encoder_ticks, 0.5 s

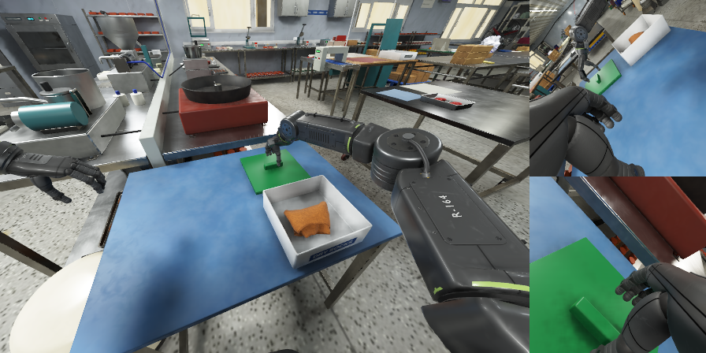R joints 98 24 -109 56 95 -46 16, 715 -142 858, 0 0 -100, 95 32 0, 68, tips 13 -1 104, 17 79 105, 3 79 105, -11 80 102, -22 78 90. L joints 116 72 -108 81 138 -80 -69, 493 361 962, 3 -13 -99, -23 96 -14, 55, tips 13 -5 105, 18 -73 105, 3 -73 105, -11 -73 102, -23 -75 92. Torso joints 579. Base. Camera 139 -12 1259, 75 -12 -64, -16 -99 0
3168,2316,809,2690,3132,1530,2236,68,13,-1,104,17,79,105,3,79,105,-11,80,102,-22,78,90,3364,2865,818,2970,3622,1137,1262,55,13,-5,105,18,-73,105,3,-73,105,-11,-73,102,-23,-75,92,579,0,0,2048

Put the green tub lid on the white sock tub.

3162,2314,807,2687,3125,1539,2239,64,13,3,104,17,76,105,3,76,105,-11,77,102,-23,75,91,3364,2865,818,2970,3623,1137,1262,56,13,-5,105,18,-74,106,3,-74,105,-11,-73,102,-23,-76,91,579,0,0,2048
